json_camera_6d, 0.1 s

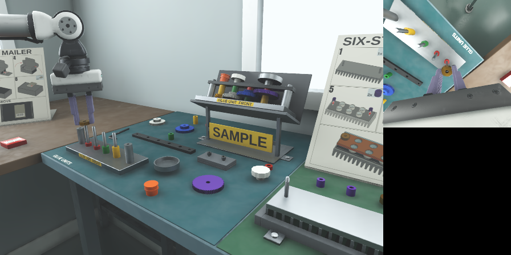R -274 -21 706, 4 95 30, -97 11 -23, 24. Base. Camera 269, -4 -95 -30
{"arm": {"position": [-0.274, -0.021, 0.706], "rotation": [0.254, 0.286, -0.924, -0.967, 0.114, -0.230], "gripper": 0.024}, "base": [0.000, 0.000, 0.000]}

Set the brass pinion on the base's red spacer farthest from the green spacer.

{"arm": {"position": [-0.274, -0.017, 0.708], "rotation": [0.253, 0.286, -0.924, -0.967, 0.114, -0.230], "gripper": 0.000}, "base": [0.000, 0.000, 0.000]}
